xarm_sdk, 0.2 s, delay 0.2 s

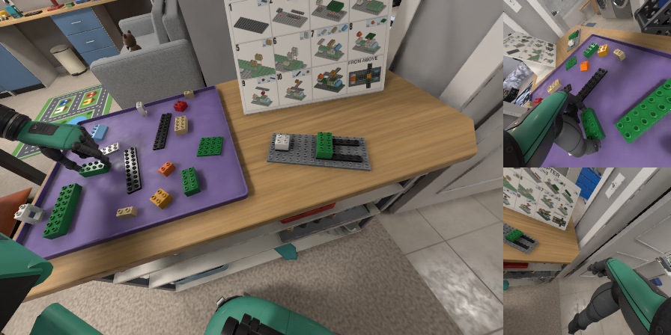R 390 -303 278, 0 0 -100, 100 -1 0, 96, tips 15 -12 123, 21 106 124, 4 106 125, -13 107 122, -28 104 102. L 349 567 25, -1 1 -100, -50 87 1, 38, tips 15 -10 124, 14 -82 125, 6 -44 69, -10 -41 61, -21 -39 56. Base. Camera 232 33 348, 53 30 -79, 34 -93 -13
right.set_servo_cartesian([389.9, -302.5, 278.2, -179.9, -0.1, 89.4])
right.set_gripper_position(850)
right.move_thumb(15.0, -12.0, 123.1)
right.move_index(21.1, 105.7, 124.2)
right.move_middle(4.0, 106.3, 125.3)
right.move_ring(-12.5, 106.7, 121.6)
right.move_little(-28.2, 104.4, 102.2)
left.set_servo_cartesian([348.8, 567.0, 25.0, 179.3, 0.1, -150.1])
left.set_gripper_position(333)
left.move_thumb(15.1, -10.3, 124.4)
left.move_index(13.9, -82.0, 125.2)
left.move_middle(6.0, -43.9, 69.2)
left.move_ring(-10.1, -40.5, 61.4)
left.move_little(-20.8, -39.4, 55.9)
base.move(0.0, 0.0, 0.0)

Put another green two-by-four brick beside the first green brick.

right.set_servo_cartesian([390.1, -302.5, 278.0, -179.9, -0.1, 89.4])
left.set_servo_cartesian([349.3, 566.1, 33.7, 179.3, 0.1, -150.1])
left.set_gripper_position(201)
left.move_thumb(17.9, -49.7, 114.3)
left.move_index(19.3, -43.2, 114.4)
left.move_middle(6.0, -43.9, 66.2)
left.move_ring(-10.1, -41.5, 58.4)
left.move_little(-20.9, -39.9, 52.9)
